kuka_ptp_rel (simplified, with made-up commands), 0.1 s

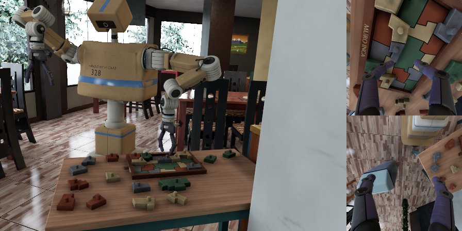R joints 131 24 -104 106 -84 35 79, 358 -196 1089, 0 0 -100, 0 100 0, 126, tips 0 -74 146, 0 74 147. L joints 89 77 -123 132 -61 -25 18, 211 399 797, 3 0 -100, 50 86 1, 44, tips 0 31 146, 0 -30 146. Torso joints 499. Base. Camera 1349 796 1261, -92 -30 -23, -32 95 5

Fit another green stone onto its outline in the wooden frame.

R: PTP_REL {A1 -0.02, A2 0.00, A3 -0.03, A4 -0.04, A5 0.00, A6 -0.01, A7 -0.05}
L: PTP_REL {A1 -0.20, A2 6.15, A3 1.14, A4 -2.45, A5 0.26, A6 2.26, A7 -2.20}
L: GRIP(44.8)
